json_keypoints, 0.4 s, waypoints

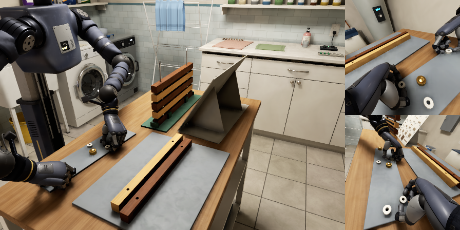R 319 -505 5, -22 33 -92, 83 55 0, 16, tips 17 25 106, 17 68 108, 6 44 74, -10 40 66, -22 39 60. L 403 -315 5, -23 -32 -92, -80 60 0, 16, tips 17 -25 106, 17 -69 108, 7 -43 74, -10 -40 66, -21 -40 59. Base. Camera 785 -1032 550, -15 88 -46, 99 17 -1
{"right": {"points": [345.1, -544.9, 115.0, 304.2, -515.4, 4.7, 334.1, -495.5, 4.8], "thumb": [17.2, 25.1, 106.4], "index": [17.4, 68.3, 107.9], "middle": [6.2, 43.5, 74.1], "ring": [-10.1, 40.0, 65.9], "little": [-21.6, 38.8, 59.7]}, "left": {"points": [431.3, -276.7, 115.2, 389.1, -304.1, 4.8, 417.7, -325.5, 4.9], "thumb": [16.9, -25.2, 106.2], "index": [17.0, -68.6, 107.9], "middle": [6.7, -43.1, 73.7], "ring": [-9.9, -40.2, 66.0], "little": [-21.5, -39.5, 59.1]}, "base": [0.0, 0.0, 0.000]}

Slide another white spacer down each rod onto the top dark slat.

{"right": {"points": [344.7, -544.1, 115.5, 307.1, -513.0, 5.0, 330.9, -497.5, 4.9], "thumb": [17.8, 29.3, 106.3], "index": [18.6, 60.3, 107.9], "middle": [7.0, 43.4, 74.1], "ring": [-9.2, 40.2, 65.8], "little": [-20.5, 38.6, 59.3]}, "left": {"points": [430.5, -277.0, 115.9, 392.1, -306.6, 5.2, 414.7, -323.2, 5.4], "thumb": [17.4, -29.4, 106.2], "index": [18.5, -60.4, 107.9], "middle": [6.7, -43.2, 73.2], "ring": [-9.9, -40.3, 65.6], "little": [-20.9, -39.4, 58.2]}, "base": [0.0, -0.1, 0.000]}
